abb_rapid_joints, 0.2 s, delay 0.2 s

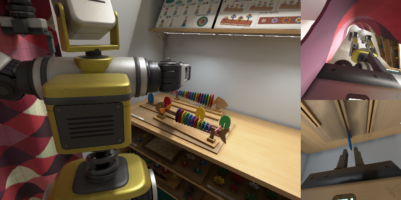R joints 79 37 -89 37 -67 55 132, 669 -330 120, 43 34 -84, -62 78 0, 20. L joints 17 133 37 130 157 -95 52, 186 212 433, 0 0 -100, 0 -100 0, 110. Torso joints 440. Base. Camera -441 -54 520, 90 -21 -38, -21 -98 3
T_ROB_R: MoveAbsJ [79.3,36.5,-89.3,37.0,-66.6,55.1,132.3], vmax, fine, tool0;
T_ROB_R: g_MoveTo 19.7;
T_ROB_L: MoveAbsJ [17.0,132.8,36.9,130.2,157.1,-94.6,52.0], vmax, fine, tool0;
T_ROB_L: g_MoveTo 110.0;
Set_torso [439.8];
Set_base [0.0,0.0,0.0];

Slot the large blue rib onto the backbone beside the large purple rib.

T_ROB_R: MoveAbsJ [78.5,35.9,-89.0,35.8,-66.2,54.9,131.2], vmax, fine, tool0;
T_ROB_L: MoveAbsJ [16.9,132.8,36.9,130.1,157.1,-94.6,52.0], vmax, fine, tool0;
Set_base [-0.1,0.0,0.0];
